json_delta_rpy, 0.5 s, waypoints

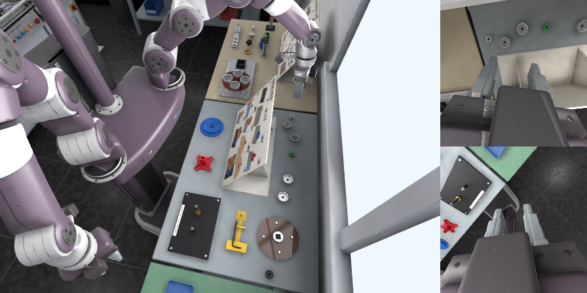R 229 -403 1125, 1 0 -100, -45 -89 0, 33. L 526 374 1065, 14 -2 -99, -13 -99 0, 52. Base. Camera 520 -375 1737, -23 50 -84, 93 38 -3

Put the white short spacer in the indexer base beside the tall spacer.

{"right": {"position": {"x": 0.9, "y": 0.1, "z": -0.1}}, "left": {"position": {"x": -9.4, "y": 100.9, "z": -37.3}, "rotation": {"roll": -0.4, "pitch": -3.3, "yaw": -2.7}}}
